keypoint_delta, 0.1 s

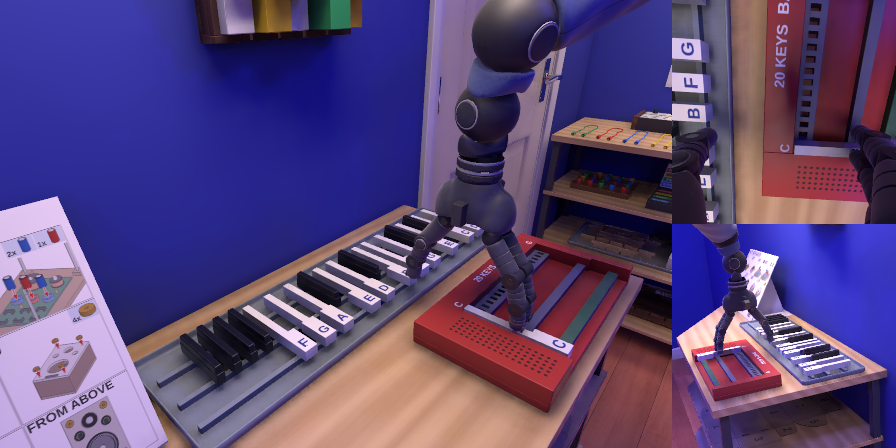R 183 377 551, -1 100 0, 72 1 -69, 152, tips 0 -89 176, 15 87 178, -15 90 177. Base. Camera 438, -1 43 90, 100 3 0

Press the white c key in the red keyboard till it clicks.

R503500498496495504496503504t500497500i500503500m500497503 B500500500
